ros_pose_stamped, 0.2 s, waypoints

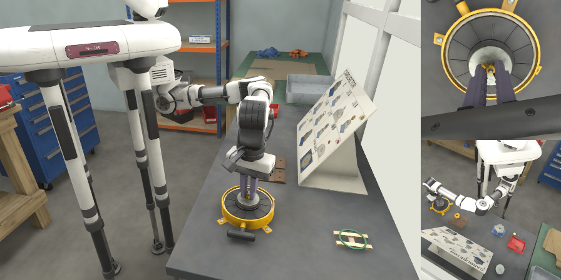R 250 -564 59, -1 0 -100, -56 83 0, 13. Base. Camera -81 -1014 526, 39 78 -48, 89 -46 -3
pose: {position: {x: 0.2496, y: -0.5643, z: 0.0595}, orientation: {x: 0.295, y: -0.956, z: 0.000, w: 0.005}}
gripper: {position: 0.0126}
base: {forward: 0.0000, left: 0.0000, turn_left: 0.000}

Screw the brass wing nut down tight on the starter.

pose: {position: {x: 0.2495, y: -0.5642, z: 0.0597}, orientation: {x: 0.286, y: -0.958, z: 0.000, w: 0.005}}
gripper: {position: 0.0396}
base: {forward: -0.0001, left: 0.0000, turn_left: 0.000}
